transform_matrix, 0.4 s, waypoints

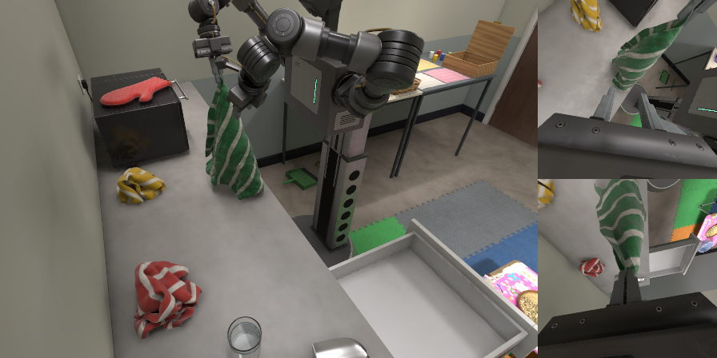R 489 60 1356, 0 44 -90, -100 0 0, 2. L 489 257 1338, 0 -56 -83, -88 -39 26, 40. Camera 766 1016 1739, -33 -70 -63, -90 43 0
right matrix: 0.003 -1.000 -0.002 0.489 -0.897 -0.004 0.441 0.060 -0.441 0.001 -0.897 1.356; gripper: 0.002
left matrix: 0.468 -0.884 0.004 0.489 -0.729 -0.389 -0.564 0.257 0.500 0.261 -0.826 1.338; gripper: 0.040

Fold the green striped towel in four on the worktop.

right matrix: 0.002 -1.000 -0.005 0.489 -0.923 -0.004 0.385 0.065 -0.385 0.004 -0.923 1.377; gripper: 0.000
left matrix: 0.315 -0.949 0.026 0.487 -0.655 -0.237 -0.717 0.271 0.687 0.209 -0.696 1.291
